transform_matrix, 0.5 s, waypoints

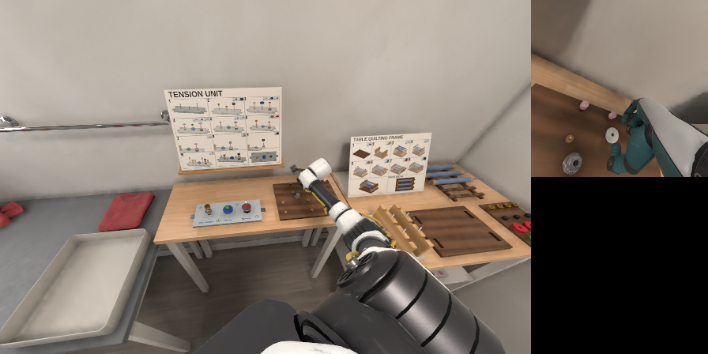R 454 -621 838, 0 1 -100, 70 -72 -1, 23, tips 16 20 107, 17 73 108, 6 44 74, -10 40 66, -22 39 60. Base. Head -37 41. Camera 69 -57 1483, 59 -45 -67, -60 -80 1
matrix: 0.717 0.697 -0.001 0.454 0.697 -0.717 0.007 -0.621 0.005 -0.006 -1.000 0.838; gripper: 0.023; thumb: 0.016 0.020 0.107; index: 0.017 0.073 0.108; middle: 0.006 0.044 0.074; ring: -0.010 0.040 0.066; little: -0.022 0.039 0.060
base: 0.000 0.000 0.000
head: -0.642 0.719

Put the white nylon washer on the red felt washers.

matrix: 0.730 0.683 -0.001 0.453 0.683 -0.730 -0.001 -0.623 -0.001 -0.001 -1.000 0.828; index: 0.016 0.073 0.108; little: -0.021 0.039 0.059
